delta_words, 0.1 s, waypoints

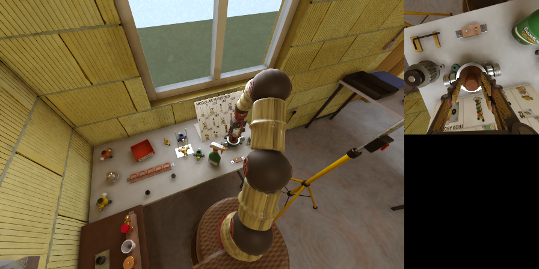R 230 850 641, 0 100 0, -98 0 -19, 49. Base. Camera 945, 0 79 61, 100 0 0

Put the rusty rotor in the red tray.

R up 1 tipaway 0 close 37 B500501500
